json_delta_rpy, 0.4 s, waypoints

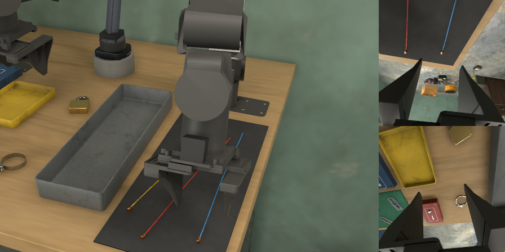R 278 -32 931, -1 -5 -100, 0 100 -5, 75. L 450 371 860, 38 3 -93, -2 100 3, 67. Camera 886 493 1285, -79 -26 -55, -32 95 2

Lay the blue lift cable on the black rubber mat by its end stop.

{"right": {"position": {"x": -0.1, "y": 0.2, "z": -0.1}, "rotation": {"roll": -0.1, "pitch": 0.0, "yaw": 0.0}}, "left": {"position": {"x": -22.2, "y": -0.5, "z": 51.9}, "rotation": {"roll": 0.2, "pitch": 0.0, "yaw": 0.0}, "grip": 1.00}}
